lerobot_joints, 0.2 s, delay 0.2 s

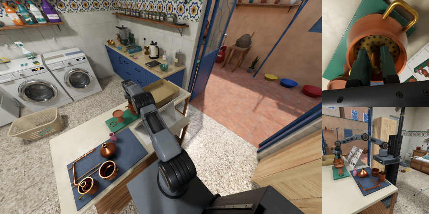R joints 8 64 47 -6 61 35, 701 -110 978, 13 -11 -99, -65 -76 0, 20. Torso joints 584. Base. Camera 4 118 1613, 55 -42 -72, -61 -80 0
{"j1.pos": 8.2, "j2.pos": 64.2, "j3.pos": 47.1, "j4.pos": -5.9, "j5.pos": 60.6, "j6.pos": 34.6, "grip.pos": 21, "t1.pos": 584.4, "forward.pos": 0.0, "left.pos": 0.0, "turn_left.pos": 0.0}

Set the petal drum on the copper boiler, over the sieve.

{"j1.pos": 8.3, "j2.pos": 63.7, "j3.pos": 47.2, "j4.pos": -5.9, "j5.pos": 61.0, "j6.pos": 34.6, "grip.pos": 29, "t1.pos": 584.5, "forward.pos": 0.0, "left.pos": 0.0, "turn_left.pos": 0.0}
